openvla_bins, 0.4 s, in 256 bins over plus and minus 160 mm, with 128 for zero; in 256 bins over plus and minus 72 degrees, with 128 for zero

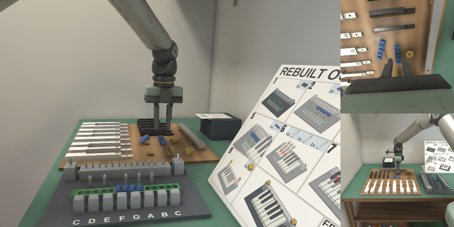R -24 36 761, -4 98 20, 98 0 21, 25. Base. Camera 262, 4 -98 -21

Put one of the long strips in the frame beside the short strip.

128 137 133 128 127 128 57 128 128 128
